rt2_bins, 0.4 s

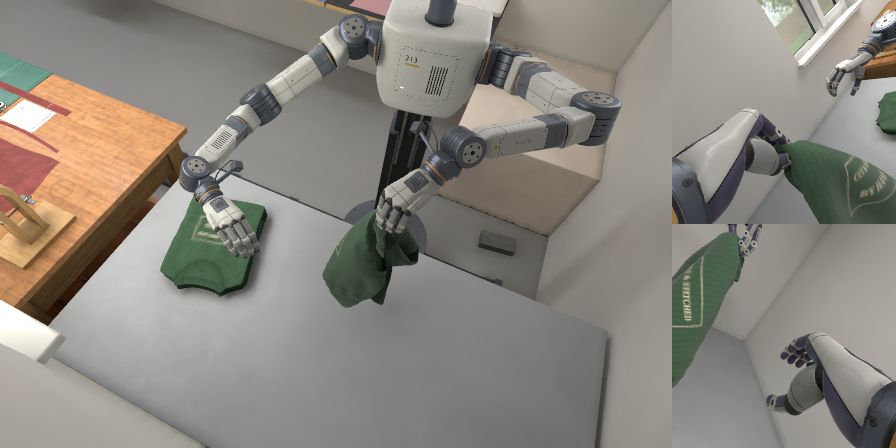R 730 -317 401, 38 52 -77, 45 62 64, 61, tips 15 9 124, 21 84 125, 4 85 125, -13 85 122, -28 87 109. L 659 -10 548, 26 -22 -94, -73 60 -34, 2, tips 15 -35 126, 22 -52 126, 4 -52 127, -13 -47 122, -28 -49 109. Base. Camera 1175 -4 1299, -53 -12 -84, -27 96 4

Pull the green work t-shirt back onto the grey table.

0 128 128 121 128 128 128 95 128 128 128 128 128 128 128 128 128 128 128 128 128 128 128 128 128 128 128 128 128 255 128 128 128 128 128 128 128 128 128 128 128 128 128 128 128 128 128 128
